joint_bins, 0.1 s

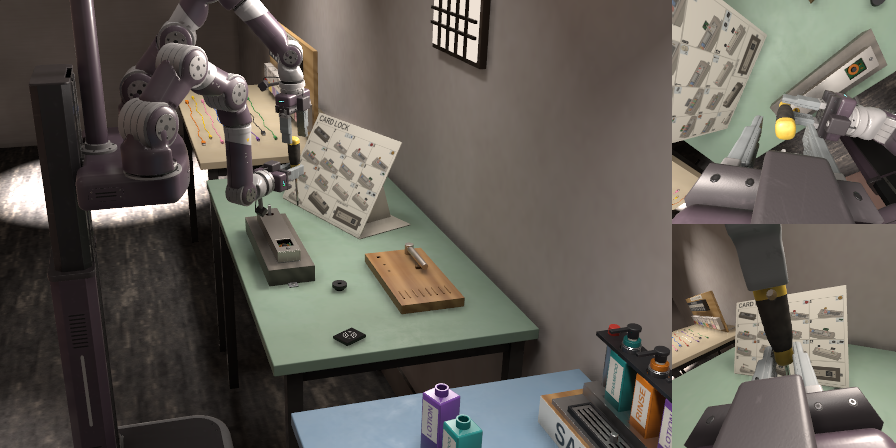R joints -40 46 64 70 0 -90 0, 454 142 213, 77 64 1, 64 -77 1, 26. L joints -9 39 -19 119 -4 39 -38, 456 140 311, 4 4 -100, -76 -64 -5, 58. Torso joints 854. Base. Camera 19 -2016 938, 23 90 -38, 97 -25 0

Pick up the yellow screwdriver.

128 128 128 128 128 128 128 0 128 132 131 129 127 121 129 158 128 128 128 128
